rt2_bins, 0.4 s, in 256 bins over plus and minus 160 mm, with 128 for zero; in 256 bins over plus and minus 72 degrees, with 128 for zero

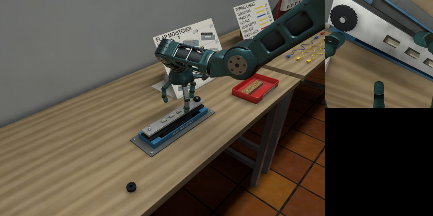R 558 84 74, 0 0 -100, -18 98 0, 109, tips 0 -62 153, 55 32 152, -55 32 152. Base. Camera -81 563 590, 71 -43 -56, -55 -84 -5

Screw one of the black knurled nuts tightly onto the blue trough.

0 117 86 135 128 128 161 104 128 139 128 119 123 128 137 123 128 128 128 128
